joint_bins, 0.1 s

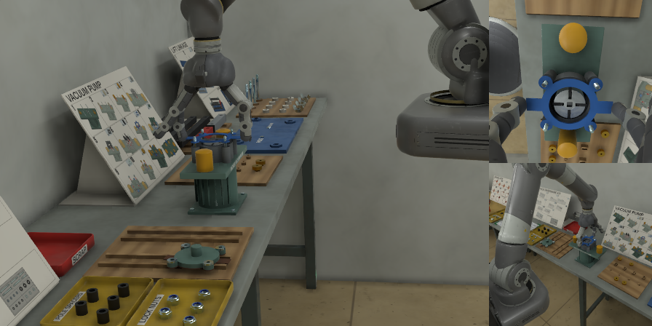R joints -22 25 -5 104 -12 60 -14, 566 164 172, 1 1 -100, 97 22 1, 121, tips 0 -74 176, 30 115 165, 0 70 178, -30 116 164. Torso joints 723. Base. Camera -161 1557 541, 41 -87 -27, -91 -41 -6

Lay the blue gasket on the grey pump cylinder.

128 129 128 128 128 127 128 177 128 128 128 128 128 128 128 128 128 128 128 128 128 128 128 128
